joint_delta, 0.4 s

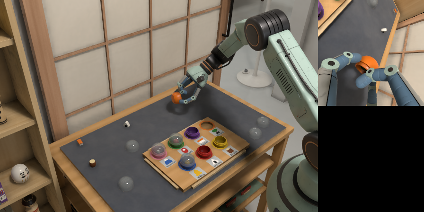R joints 108 53 84 68 70 -70, -40 -617 109, 73 -25 -64, 3 -92 38, 42, tips 0 -30 145, -16 -9 110, -31 22 147. Torso joints 160. Base. Camera 727 209 861, -51 -63 -58, -78 63 0

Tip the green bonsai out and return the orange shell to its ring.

R528574491611609401485t500505499i500500500m505493499
